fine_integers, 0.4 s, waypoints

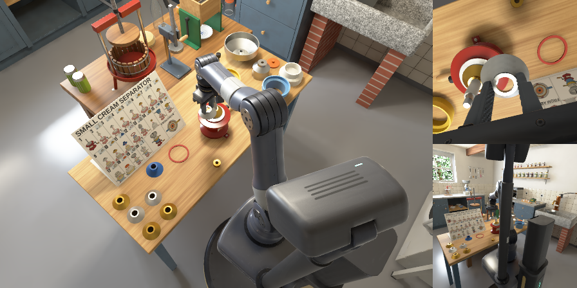R 500 -174 242, 1 1 -100, 1 100 1, 33. Base. Camera 17 348 1155, 33 -39 -86, -76 -65 1
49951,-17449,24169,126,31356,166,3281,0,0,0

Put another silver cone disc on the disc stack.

52556,-24230,26973,131,31337,115,2082,9,-19,2
